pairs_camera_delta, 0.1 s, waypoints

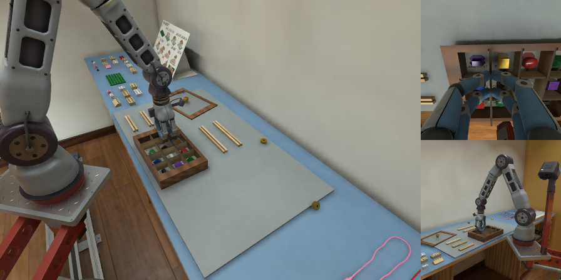R -175 -22 925, 1 77 63, 54 53 -65, 0, tips 18 -6 146, 18 7 146, -18 6 146, -18 -7 146. Base. Camera 1402, 0 -77 -63

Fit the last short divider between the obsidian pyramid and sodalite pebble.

position x=-1 y=+0 z=+2 rotation rx=+0.3 ry=+0.1 rz=-0.2 thumb thumb_x=+0 thumb_y=+27 thumb_z=-18 index index_x=+0 index_y=-37 index_z=-28 middle middle_x=+0 middle_y=-39 middle_z=-28 ring ring_x=+0 ring_y=+39 ring_z=-28 | base forward=+0 left=+0 turn_left=+0.0
